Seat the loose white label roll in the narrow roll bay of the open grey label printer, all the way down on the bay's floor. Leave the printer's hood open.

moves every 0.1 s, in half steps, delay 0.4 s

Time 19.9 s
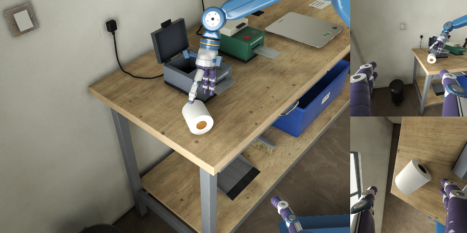C541 R511664462476590463535543583126t500425646i512574646m488574646e606584481 L526636330442518579581504558126t500575645i512426647m488426647e643606287

R511498494534464538500
R509502493535466536500
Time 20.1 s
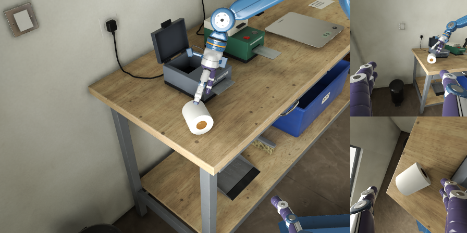C541 R511663461467589468517539590126t500425646i512574646m488574646e611580480 L526636330442518579581504558126t500575645i512426647m488426647e643606287

R507506494534468533500
R502512494525476523500
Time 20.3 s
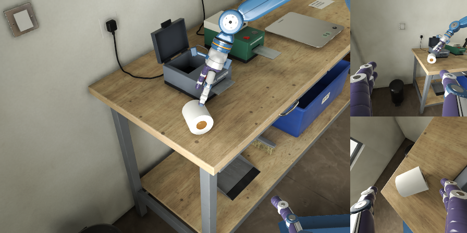C541 R512662461458586472499530595126t500425646i512574646m488574646e615577478 L526636330442518579581504558126t500575645i512426647m488426647e643606287

R502514496516484513500
R502510496508492506500
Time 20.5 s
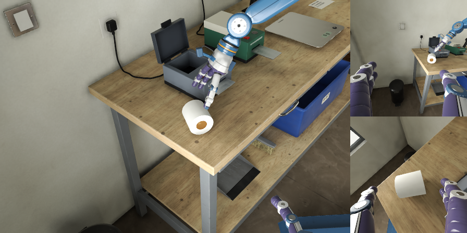C541 R512662461449583477482516597126t500425646i512574646m488574646e618575476 L526636330442518579581504558126t500575645i512426647m488426647e643606287

R503502497503498503500
hold
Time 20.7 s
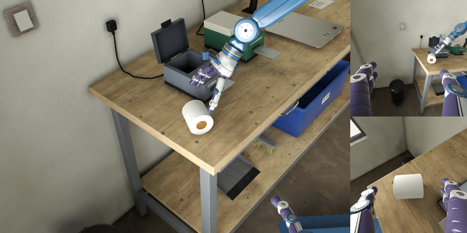C541 R512663460442579481470501595126t500425646i512574646m488574646e620573473 L526636330442518579581504558126t500575645i512426647m488426647e643606287

hold
R496518494t500505500i500494500m500494500
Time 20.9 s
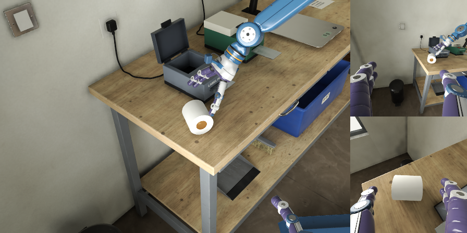C541 R512664460439577482464493593126t500425646i512574646m488574646e620573472 L526636330442518579581504558126t500575645i512426647m488426647e643606287

R486536488t500512500i500488500m500488500
R486540488i500488500m500488500
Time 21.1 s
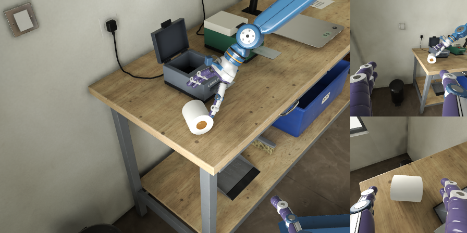C541 R512665459438577483463492593126t500425646i512574646m488574646e620573471 L526636330442518579581504558126t500575645i512426647m488426647e643606287

R491526490t500509500i500489500m500489500
R500512496t500507500i500489500m500489500
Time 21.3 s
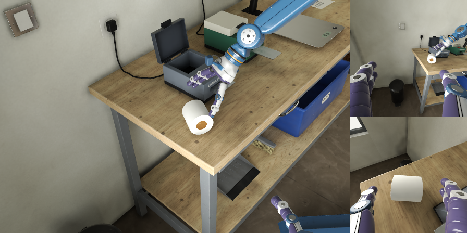C541 R512664459438577483464492593126t500425646i512574646m488574646e620573471 L526636330442518579581504558126t500575645i512426647m488426647e643606287

Rt500506500i500489500m500489500
Rt500506500i500489500m500489500
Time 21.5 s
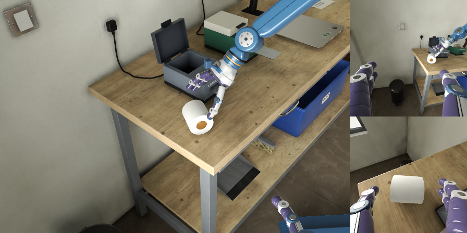C541 R509669458438577483464492593115t500433646i512565647m488565647e615576469 L526636330442518579581504558126t500575645i512426647m488426647e643606287

Rt500506500i500489500m500489500
Rt500507500i500489500m500489500
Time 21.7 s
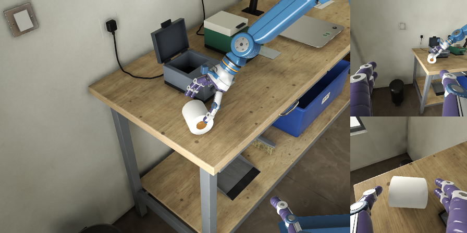C541 R508671457439577483464492593107t500437646i512561647m488561647e614577469 L526636330442518579581504558126t500575645i512426647m488426647e643606287

Rt500508499i500488500m500501500
Rt500509499i500489500
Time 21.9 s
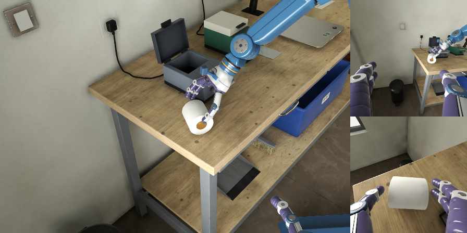C541 R508672457438577483464492593095t500441646i512554647m488554647e614577469 L526636330442518579581504558126t500575645i512426647m488426647e643606287

Rt500501500i500499500m500496500
Rt500506500i500497499m500485499
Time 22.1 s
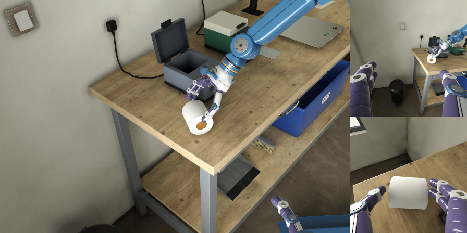C541 R508672458438577483464492593086t500445646i512547647m488548647e614577469 L526636330442518579581504558126t500575645i512426647m488426647e643606287

Rt500513500i500492498m500478498
Rt500517499i500490498
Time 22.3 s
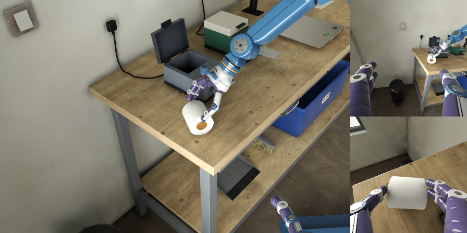C541 R508672458438577483464492593078t500448646i512541647m488546647e614577469 L526636330442518579581504558126t500575645i512426647m488426647e643606287

R508498497t500522498i500487498m500476497
R507490499t500522498m500475497
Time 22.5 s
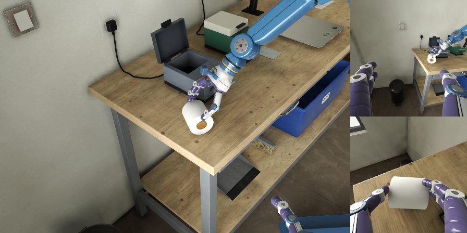C541 R508672457438577483464492593074t500451645i512536647m488549647e614577469 L526636330442518579581504558126t500575645i512426647m488426647e643606287

R504476502t500522498i500493499m500474497
R505456504500502500500t500521498
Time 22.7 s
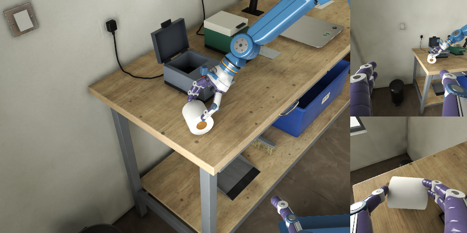C541 R508672458438577483464492593073t500450646i512534646m488546647e614577469 L526636330442518579581504558126t500575645i512426647m488426647e643606287

R505438509500504500500i500499500
R503426519499510502500
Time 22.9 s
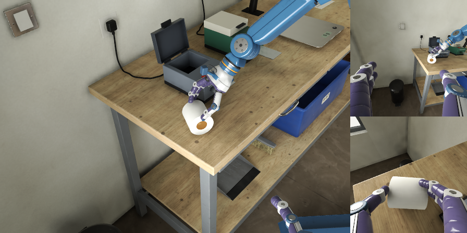C541 R508672457438577483464492593068t500452646i512527645m488546647e614577469 L526636330442518579581504558126t500575645i512426647m488426647e643606287

R502422531499518502500
R501426544500524500500
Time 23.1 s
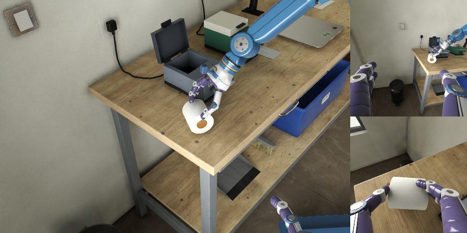C541 R508669458438577483464492593064t500453646i512521644m488547647e616576469 L526636330442518579581504558126t500575645i512426647m488426647e643606287

R500436552500530500500
R500446558500534500500
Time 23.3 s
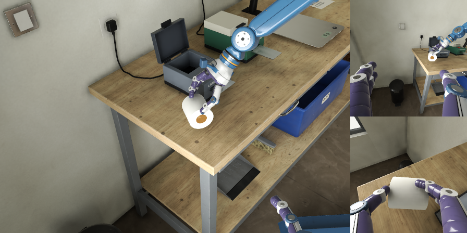C541 R508662459438577484465492594064t500453646i512521644m488547647e620574470 L526636330442518579581504558126t500575645i512426647m488426647e643606287

R499454565502536501500
R498462568502538501500
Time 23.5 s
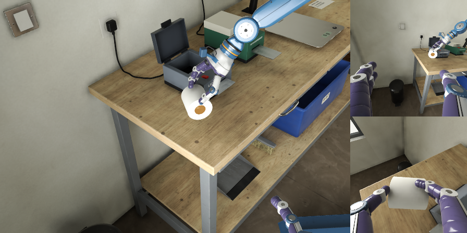C541 R508656462437577487470492595064t500453646i512521644m488547647e622573471 L526636330442518579581504558126t500575645i512426647m488426647e643606287

R499472571500538500500
R498480573500538500500
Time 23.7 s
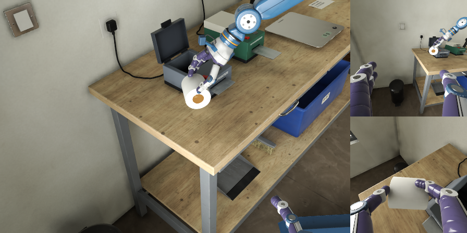C541 R507650467436577493480492598064t500453646i512521644m488547647e624571473 L526636330442518579581504558126t500575645i512426647m488426647e643606287

R498486573502538501500
R498490573502540501500
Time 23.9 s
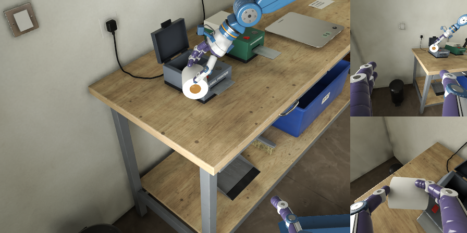C541 R507645474436577501492492599064t500453645i512521644m488547647e626571475 L526636330442518579581504558126t500575645i512426647m488426647e643606287

R499494575502540501500
R499500575503538499500
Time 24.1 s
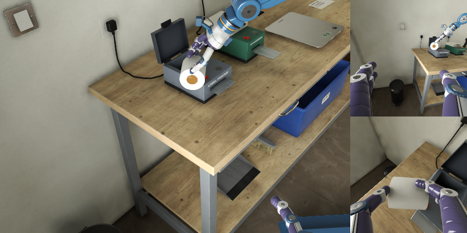C541 R506642481437577509506493600064t500453645i512521644m488547647e626571477 L526636330442518579581504558126t500575645i512426647m488426647e643606287

R500504580503538499500
R500508584500538500500
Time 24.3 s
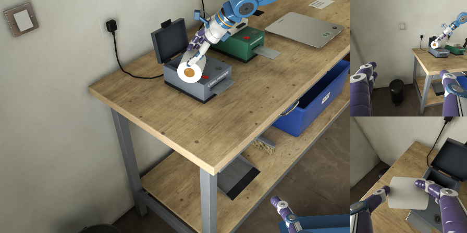C541 R506641489438577517518493598064t500453645i512521644m488547647e625572479 L526636330442518579581504558126t500575645i512426647m488426647e643606287

R499512586500536500500
R499516575502528501500
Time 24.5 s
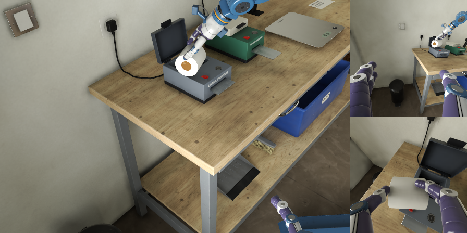C541 R505640499442577528535492593064t500453645i512521644m488547647e621574483 L526636330442518579581504558126t500575645i512426647m488426647e643606287

R502516557502518501500
R505510530502510501500
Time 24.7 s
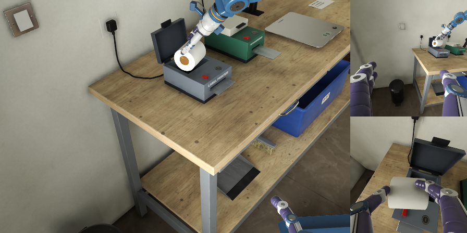C541 R504641506446577534545492589064t500453645i512521644m488547647e620575484 L526636330442518579581504558126t500575645i512426647m488426647e643606287

hold
hold
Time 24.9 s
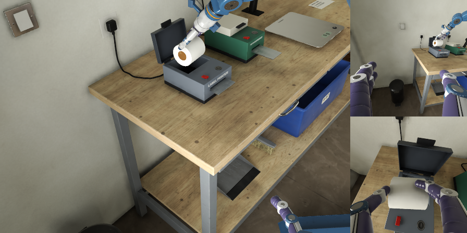C541 R504642515450577540556492583064t500453645i512521644m488547647e617578488 L526636330442518579581504558126t500575645i512426647m488426647e643606287

hold
R509518499
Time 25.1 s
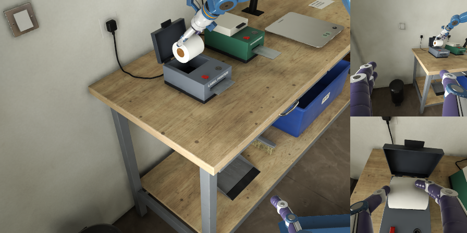C541 R503644521453577544561492579064t500453645i512521644m488547647e615580491 L526636330442518579581504558126t500575645i512426647m488426647e643606287

R509540499500502500500
R507568499
